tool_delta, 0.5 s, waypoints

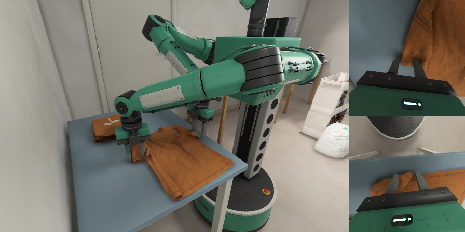R 110 400 657, 0 100 0, 60 0 -80, 48. L -140 413 505, 1 100 0, 96 -1 29, 37. Base. Camera 433, 0 44 90, 100 0 0

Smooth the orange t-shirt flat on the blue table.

R498501511500500496500 L499498503501500499500 B500500500
